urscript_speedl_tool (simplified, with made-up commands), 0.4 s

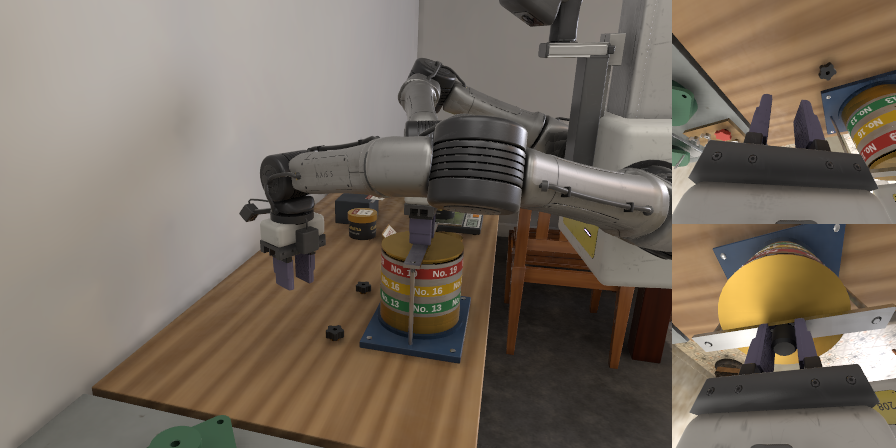R 155 336 911, 0 100 0, 31 0 95, 28. L -75 365 795, 0 100 0, 75 0 67, 30. Base. Camera 524, -1 33 95, 100 2 0

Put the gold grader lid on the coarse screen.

right: speedl(in_tool([-0.001, 0.000, 0.019, 0.00, 0.00, 0.00]), a=5)
right: rq_move(120)
left: speedl(in_tool([0.000, 0.000, 0.000, 0.00, 0.00, 0.00]), a=5)
left: rq_move(174)
set_base([0.000, 0.000, 0.000])
